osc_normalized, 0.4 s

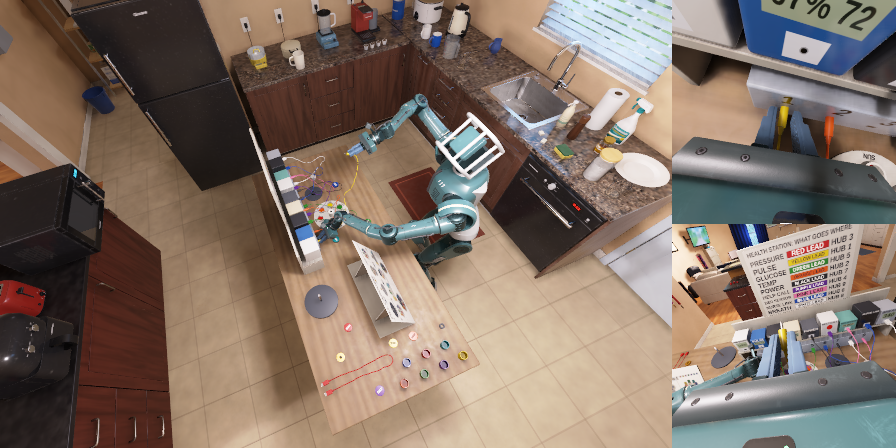R 576 -37 455, 82 50 -29, 52 -85 0, 11. L 724 259 47, 57 36 -74, 53 -85 0, 21. Base. Camera 377 1033 1508, 16 -51 -84, -98 -18 -8

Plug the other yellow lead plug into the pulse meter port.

[0.000, 0.000, 0.000, 0.000, 0.000, 0.000, 0.97, -0.042, -0.024, 0.069, 0.000, 0.000, 0.000, 0.62, 0.000, 0.000, 0.000]
